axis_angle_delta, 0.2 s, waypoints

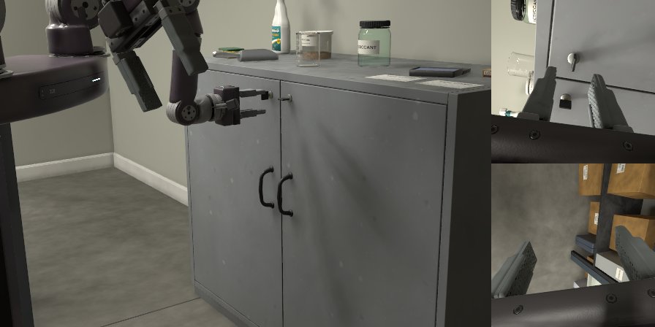R 447 -328 988, 48 -17 -86, 75 -43 50, 94. L 385 525 832, 71 70 0, 0 0 -100, 40. Camera 713 -1084 1084, -22 94 -25, 98 22 -2

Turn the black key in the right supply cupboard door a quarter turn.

right position: -0.1 0.0 0.0
left position: -0.1 0.0 0.0; rotation: -0.17 0.72 0.67 0.1
